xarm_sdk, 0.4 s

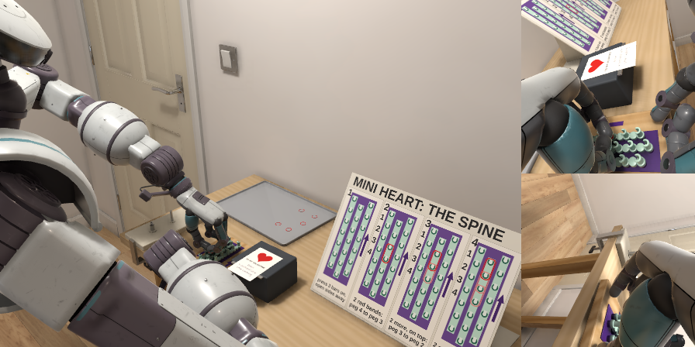R 445 149 32, 63 20 -75, -23 97 6, 43, tips 13 15 151, 21 103 153, 9 54 93. L 522 167 51, -1 -9 -100, -61 79 -6, 0, tips 22 -51 133, 28 -63 135, 9 -56 79. Camera 20 -893 832, 48 76 -44, 83 -55 -5
right.set_servo_cartesian([445.3, 149.1, 31.8, 175.3, 41.4, -169.7])
right.set_gripper_position(307)
right.move_thumb(13.0, 15.4, 151.4)
right.move_index(21.5, 103.0, 153.5)
right.move_middle(8.5, 54.4, 92.9)
left.set_servo_cartesian([521.8, 167.3, 50.7, -176.4, -3.4, -142.4])
left.set_gripper_position(0)
left.move_thumb(22.1, -50.6, 133.2)
left.move_index(28.4, -62.8, 135.0)
left.move_middle(8.9, -55.6, 78.8)

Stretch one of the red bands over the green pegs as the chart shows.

right.set_servo_cartesian([447.8, 147.8, 16.8, 175.5, 40.2, -169.5])
right.set_gripper_position(324)
right.move_thumb(24.7, 12.6, 152.4)
right.move_index(25.1, 103.0, 154.2)
right.move_middle(8.6, 54.3, 92.9)
left.set_servo_cartesian([523.7, 160.8, 50.5, -176.4, -3.8, -153.4])
left.set_gripper_position(1)
left.move_thumb(26.8, -68.3, 122.6)
left.move_index(31.4, -47.2, 124.2)
left.move_middle(8.9, -55.2, 79.3)
